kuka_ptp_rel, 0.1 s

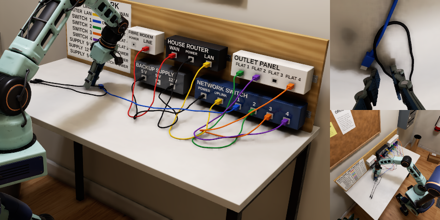R joints -23 42 11 82 21 58 -102, 463 392 827, -22 36 -91, -85 -53 0, 26. Torso joints 228. Base. Camera -267 -1205 1492, 52 75 -41, 83 -55 4

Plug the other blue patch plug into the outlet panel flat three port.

PTP_REL {A1 -0.04, A2 0.09, A3 -0.01, A4 -0.06, A5 -0.01, A6 -0.02, A7 0.02}
